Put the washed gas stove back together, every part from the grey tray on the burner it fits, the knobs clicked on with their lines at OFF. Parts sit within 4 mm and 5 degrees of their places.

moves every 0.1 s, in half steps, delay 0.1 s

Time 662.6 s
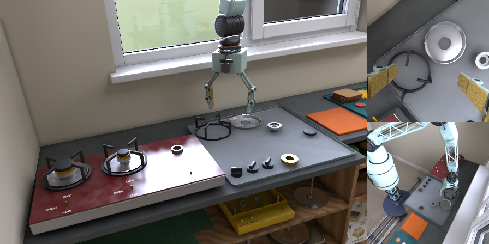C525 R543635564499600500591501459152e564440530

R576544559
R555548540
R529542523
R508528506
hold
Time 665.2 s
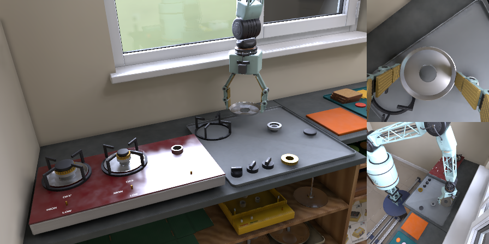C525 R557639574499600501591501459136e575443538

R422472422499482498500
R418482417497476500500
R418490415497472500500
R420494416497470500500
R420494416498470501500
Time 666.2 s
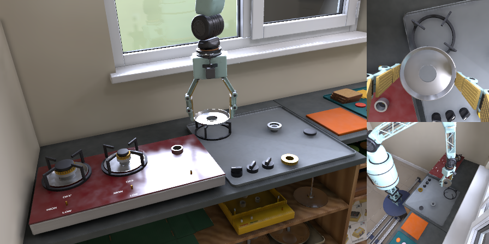C525 R517630533501600501600499501136e542432507

R418496415498472501500
R418500415496472501500
R420506416496474501500
R423518421497482503500
R430530428498490504500
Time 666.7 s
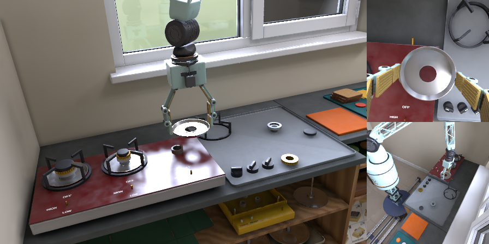C525 R497630511501600501596499526136e526433489

R449540449
R471540472
R489526491
hold
R501500502498500501500
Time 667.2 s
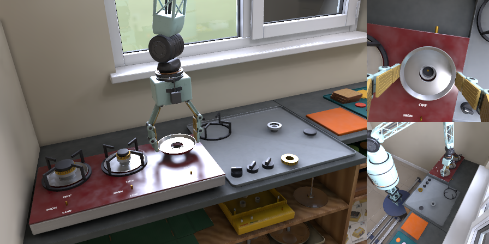C525 R485638500500600500595500531136e516441481

hold
hold
R500502500
R500506500
R500510500
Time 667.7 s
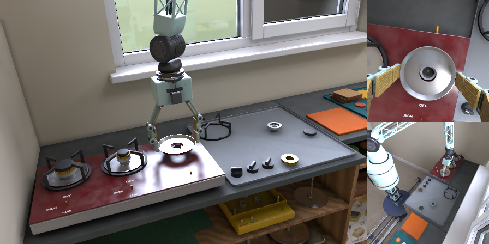C525 R485638500500600500595500531136e516441482

R500510500
R500512500
R501516502
R501522502
R498520501
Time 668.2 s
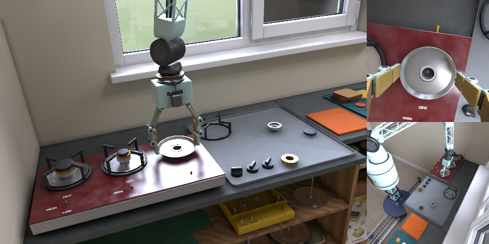C525 R486641500500600500595500531136e515443482

hold
hold
hold
hold
R502502499500500500513
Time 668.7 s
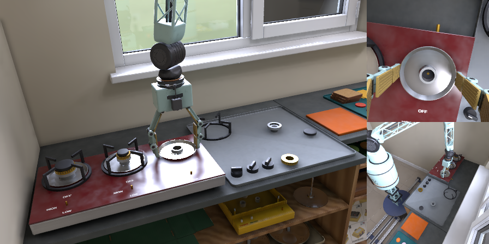C525 R485643500500600500595500531136e514446483

hold
hold
hold
hold
hold
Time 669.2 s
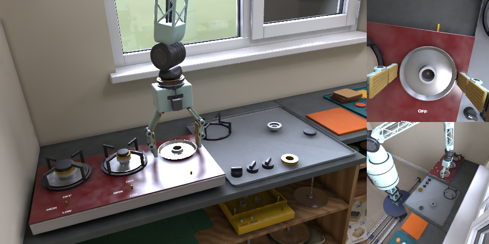C525 R486644500500600500595500531150e514446483

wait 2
R501478502
R508456506
R534442519
R561450532
R582466546
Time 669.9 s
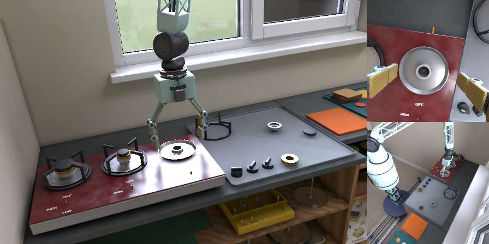C525 R490635502499600500595500531150e518439483

R596480550499500498460
R599492553500500497460
R600498554500500497460
R599502553
R599504553500500497460
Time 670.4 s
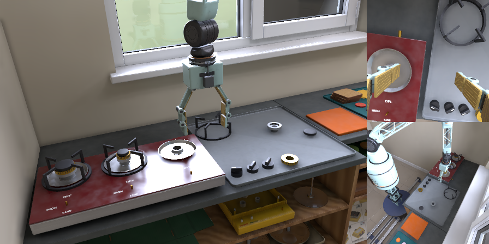C525 R514631515499600500595501531133e533432497

R599502553500500497460
R602502553500500497461
R602502553
R599504553
R597502554
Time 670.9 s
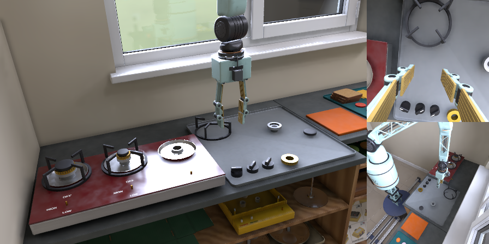C525 R542632531499600500595501531072e554431517

R599502553
R597502554
R597504554
R597508557
R596514555
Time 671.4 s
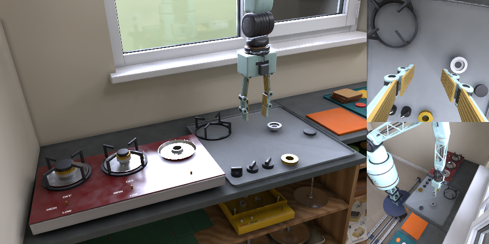C525 R565633543500600500595500531072e570431528

R590524552
R582536549
R555540535
R529538523
R506524510
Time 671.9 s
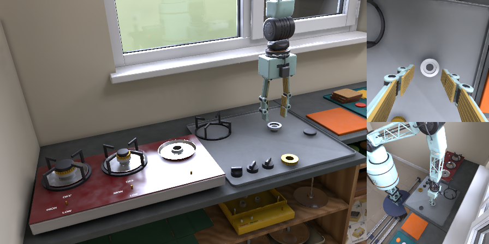C525 R586642553500600500595500531072e589440543

hold
R498498504
hold
hold
hold
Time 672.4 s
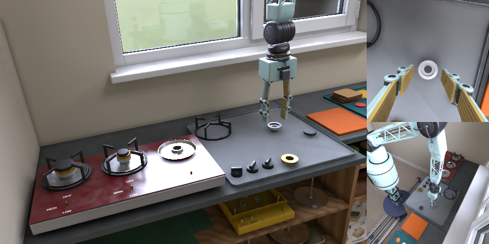C525 R586643554500600500595500531072e590441543

R500518503
R500536503
R501544502
R500534500500500500478
R500522500
R498512501
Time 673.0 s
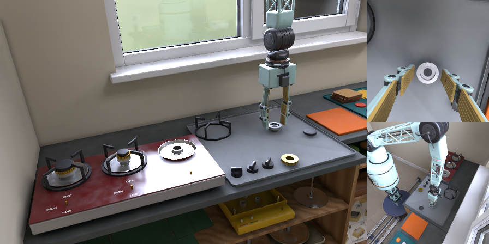C525 R586650554500600499595500531072e589448546

R500504500
hold
hold
R500502500502500499493
R500502500502500499504
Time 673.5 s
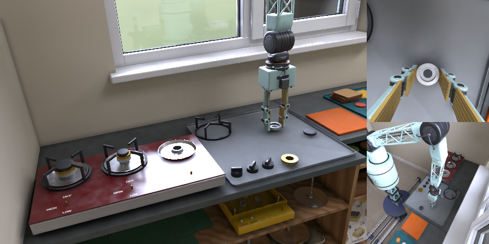C525 R586652554500600500595500531056e589450547

hold
R500502500500500500500
hold
hold
R492482496
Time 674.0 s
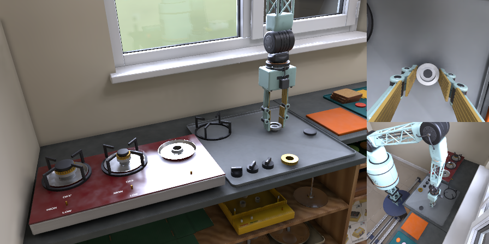C525 R586652554500600500595500531056e588450547

R481462490
R455446475
R432446463
R413456455
R406464450
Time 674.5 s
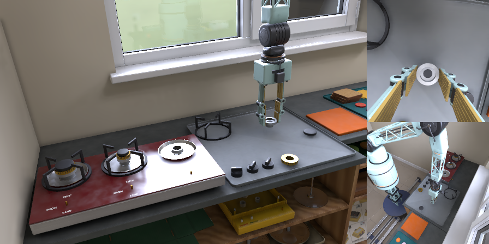C525 R577643550500600501595500531056e582441540

R404472450
R401476450
R402480451
R402480454
R401478453
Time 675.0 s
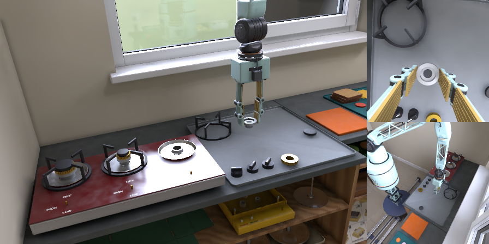C525 R554636536500600500595500531056e561434525

R401478453
R401480450
R402482449
R401482447
R404482447
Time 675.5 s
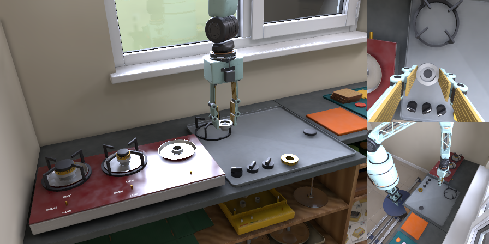C525 R528631524501600501595499531056e543430507

R401480447
R403482446
R404486447
R404494447
R406506450
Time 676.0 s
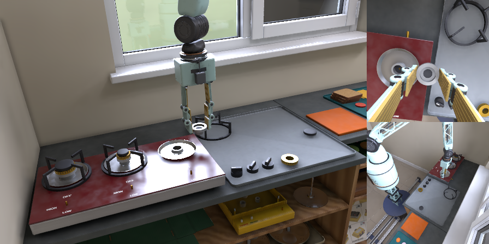C525 R504626510501600501595499531056e529428490

R415518454
R440530469
R467534483
R489526496
hold
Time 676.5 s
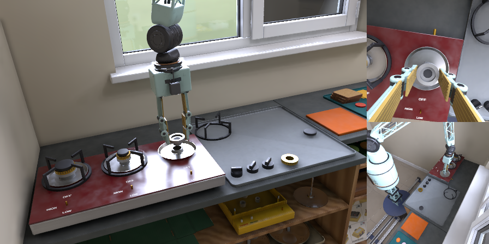C525 R485631500502600501595498531056e518435480

hold
hold
hold
R500500500
R500502500
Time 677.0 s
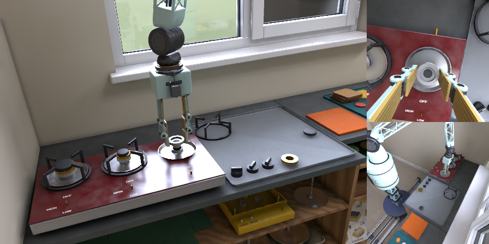C525 R485632500500600500595500531056e518436481

R500504500
R500508500
R500508500
R500512500
R500514500
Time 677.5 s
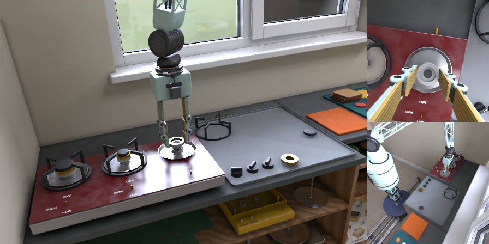C525 R485634500500600500595500531056e517437481

R502516499
R500516500
R500510500
R500506500
hold
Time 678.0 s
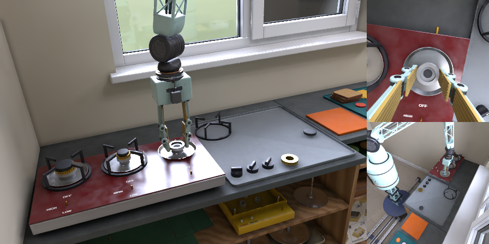C525 R485637500500600500595500531056e516440482

hold
R500500500500500500514
hold
hold
hold
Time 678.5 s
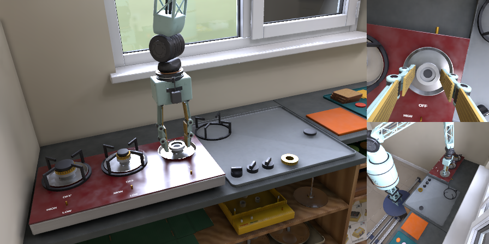C525 R485637500500600500595500531070e516440482

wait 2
R503480500
R510458499
R536446496
R566454495
R591472494499502498500
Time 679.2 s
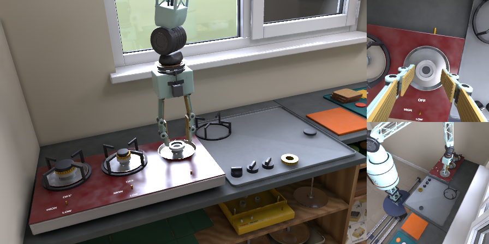C525 R488631500500600500595500531070e519434481

R604486491499504498500
R607498491
R610506491499504498500
R610508491
R610510491497504497500
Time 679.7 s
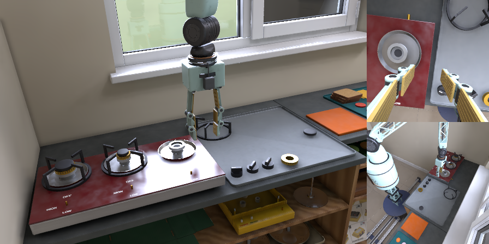C525 R514627498499600501596501529070e529426487

R609510490497504497500
R610510491497504497500
R609510493500506497500
R609510493
R611512493499504496500
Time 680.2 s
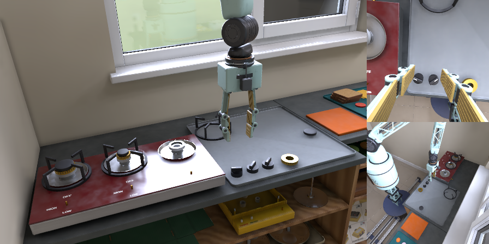C525 R542629496498600500597502525070e539427500

R611514493499504496500
R610518491499504496500
R606522492500504497500
R600534492
R589544494
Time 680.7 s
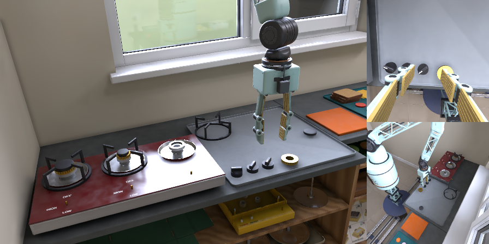C525 R570633494498600500598502522070e552435518

R561546496
R533542499
R512526498
hold
hold
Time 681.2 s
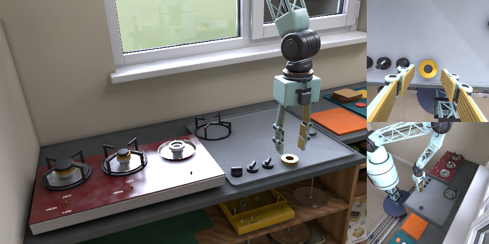C525 R584643493499600500598501521070e559451533

hold
R498522501
R500544503
R500552503
R500540500500502500480
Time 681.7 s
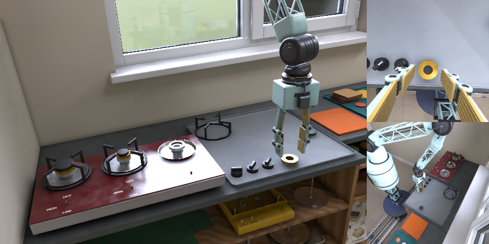C525 R584647493500600500598500521070e557455534

R502524499
R500514500
hold
hold
hold
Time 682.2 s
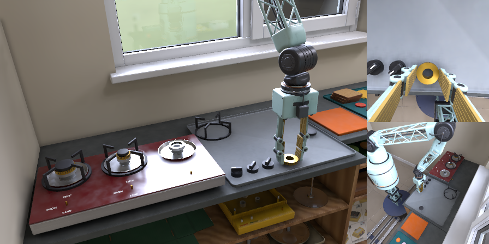C525 R584654493500600500598500521057e556463536

R500502500500500500493
hold
hold
R497480500
R490456501
R466438503
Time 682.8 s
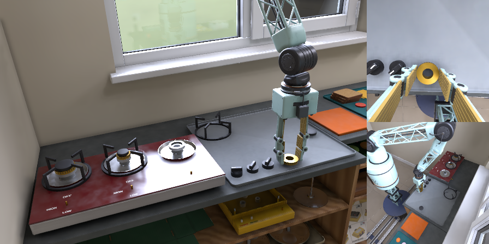C525 R584653493500600500598500521056e556461535

R437436506500498500500
R413444505
R401454507499496498500
R394466508500496500500
R391472510501496502500
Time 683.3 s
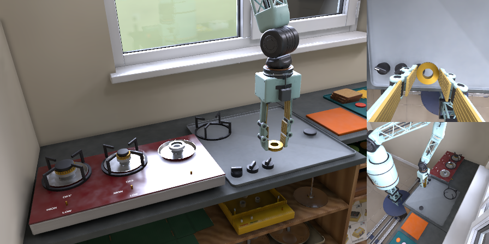C525 R567638494501600500598499522056e547439517

R393474509501496504500
R391476510501496504500
R394478510500496503500
R392478512500496503500
R392478512501494504500
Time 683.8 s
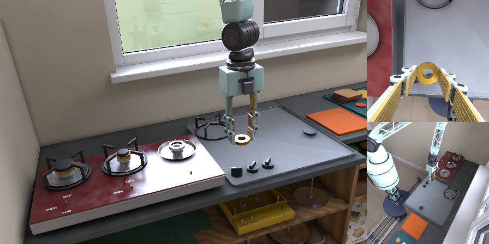C525 R539631496502600500597499525056e536429498

R394480510
R397480511503496503500
R397480511501496502500
R393482509501496502500
R391488507503496503500
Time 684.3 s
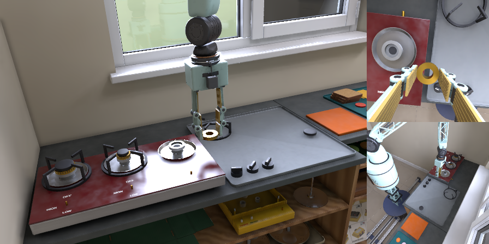C525 R512626498501600500596499529056e529425486

R394500508
R401514507501498504500
R429528505
R461536504
R487526500
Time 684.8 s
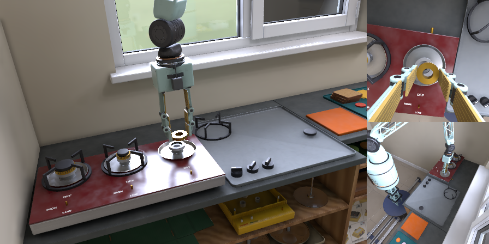C525 R487627500503600500595497531056e520432479

R499512498
hold
hold
R501504502
R500506500
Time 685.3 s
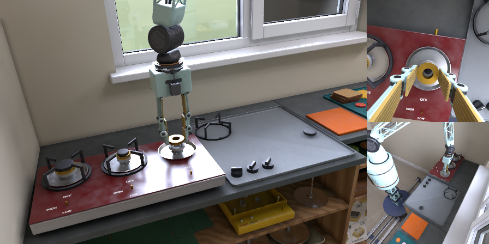C525 R485630500500600501595500531056e519434480

R500508500
R500508500
R500512500
R500514500
hold
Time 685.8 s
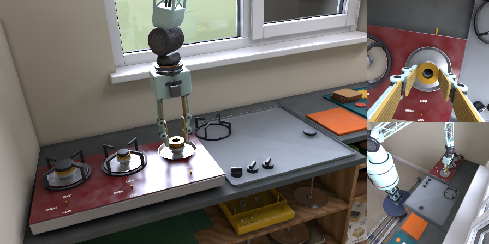C525 R485633500500600500595500531056e518436480

hold
hold
R502502499
R502502499500500500513
hold
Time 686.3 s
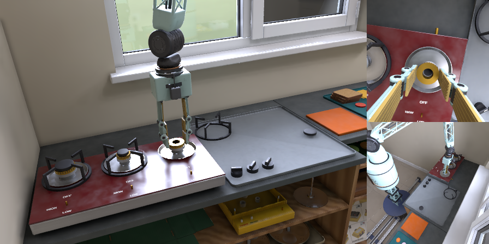C525 R485634500500600501595500531056e517437480

hold
R500500500
hold
hold
hold
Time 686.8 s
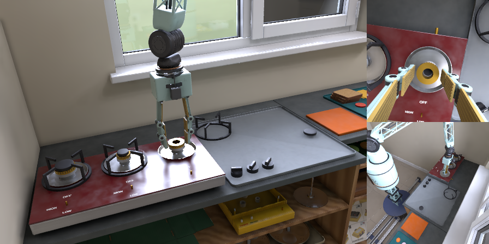C525 R485634500500600501595500531070e517437480

R503478500
R511456504
R537444513
R569454523499504498500
R595474530499508498500
R607488531499514498494
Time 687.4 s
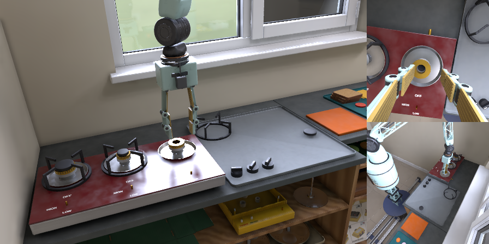C525 R492625502500600501595500530070e524428482

R609500534499520498500
R610506535499524498500
R610508535499526498500
R609510534500528497500
R608510532499528496500
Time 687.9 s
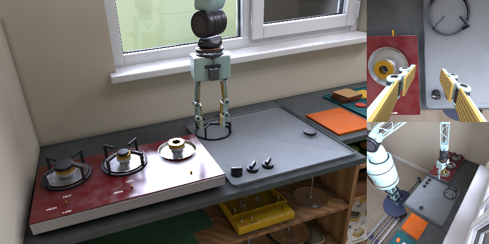C525 R520624511498600500599502513064e539424496

R609512531499528496500
R609510534499528498500
R609510534499528498500
R609510534499528498500
R608512535499528498500
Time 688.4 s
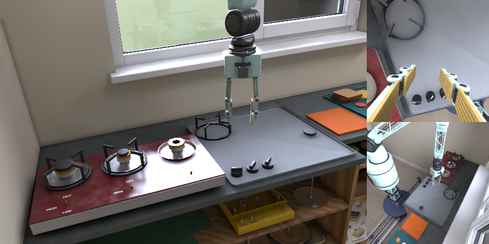C525 R548626520500600500599501488064e555424512

R609512534499528498500
R609510534502528499500
R611510533502528499500
R610510535500528497500
R610512535500528497500
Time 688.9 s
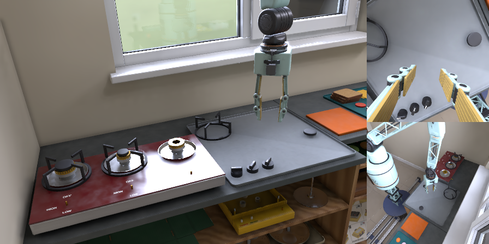C525 R579629529499600500592501461064e583427532

R609512537500526497500
R608516535500524497500
R606522534500520497500
R599534532502514496500
R590542529503508497500
